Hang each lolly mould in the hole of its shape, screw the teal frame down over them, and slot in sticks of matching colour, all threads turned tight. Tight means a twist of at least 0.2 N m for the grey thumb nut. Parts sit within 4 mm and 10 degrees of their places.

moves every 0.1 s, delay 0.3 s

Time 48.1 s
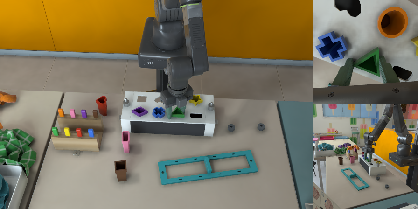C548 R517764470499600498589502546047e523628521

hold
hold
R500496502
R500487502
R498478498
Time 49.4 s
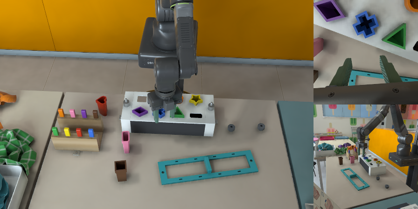C548 R499754449499600500593501536052e514630517

R458499453500508500500
R459501454500507500500
R461506456500507500500
R469511466500505500500
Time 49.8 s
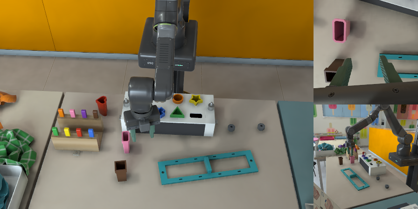C548 R480754428500600500597500524052e505642503

R482515481499503500500
R494512493
hold
hold
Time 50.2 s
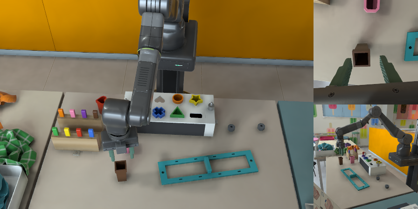C548 R469758415500600501598499518052e497657492

hold
hold
hold
hold
hold
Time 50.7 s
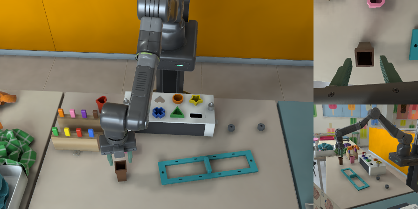C548 R469760415500600500598500518052e497658492

R501499501
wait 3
R499507499500503500500
R498515498500505500500
R498519498
R499515499
R500508501500501500500
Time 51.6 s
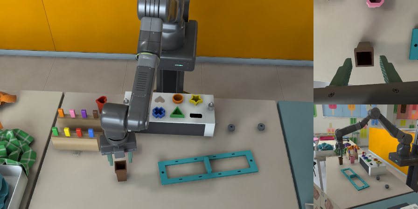C548 R469763414500600500599500514052e497660490

hold
R501499501
R501499501500500501485
hold
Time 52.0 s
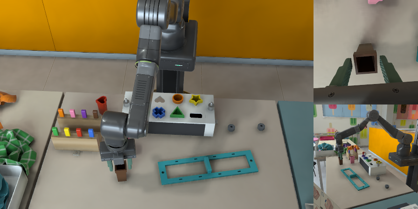C548 R469768414500600500599500512052e497662489

hold
hold
hold
hold
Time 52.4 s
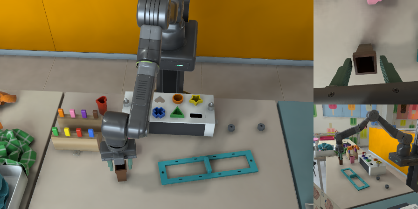C548 R469768414499600500599500512048e497662489

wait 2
R500491501
R500481502
R501466507
R503456514
